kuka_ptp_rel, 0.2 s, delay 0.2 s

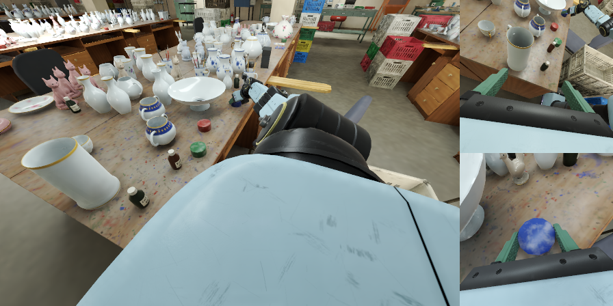R joints 22 64 10 26 -106 39 -34, 353 -884 811, 58 -45 -68, -61 -79 -1, 67. L joints 74 32 -48 95 -78 81 -19, 475 47 1095, 3 -76 -65, -98 -14 11, 110. Torso joints 233. Camera 52 -74 1265, 27 -63 -73, -92 -39 0

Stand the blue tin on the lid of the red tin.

R: PTP_REL {A1 -13.69, A2 1.87, A3 4.20, A4 11.13, A5 1.08, A6 -0.09, A7 9.62}
R: GRIP(57.1)
L: PTP_REL {A1 -0.03, A2 0.08, A3 0.04, A4 0.13, A5 0.03, A6 -0.01, A7 0.04}
